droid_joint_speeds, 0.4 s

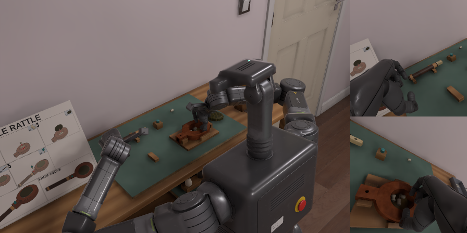R joints 87 53 -77 123 50 -92 86, 489 -214 55, 2 4 -100, 95 -32 1, 19, tips 17 23 106, 17 70 108, 7 43 74, -10 40 66, -22 40 58. L joints 65 56 -46 127 49 -65 61, 508 145 134, 27 -38 -88, -94 11 -33, 19, tips 17 -23 107, 17 -71 107, 6 -44 74, -10 -40 66, -21 -39 60. Torso joints 210. Base. Camera -379 615 950, 64 -51 -57, -65 -76 -3

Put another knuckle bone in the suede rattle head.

[0.17, -0.25, -0.16, -0.58, -0.09, 0.19, -0.64, 0.80, 0.000, 0.000, 0.000, 0.000, 0.000, 0.000, 0.000, 0.000, 0.000, 0.000, 0.000, 0.000, 0.001, -0.003, 0.005, 0.00, 0.00, 0.00, 0.00, 0.00, 0.00, 0.00, 0.80, 0.000, 0.000, 0.000, 0.000, 0.000, 0.000, 0.000, 0.000, 0.000, 0.000, 0.000, 0.000, 0.000, 0.000, 0.000, -0.001, 0.000, 0.000, 0.000]
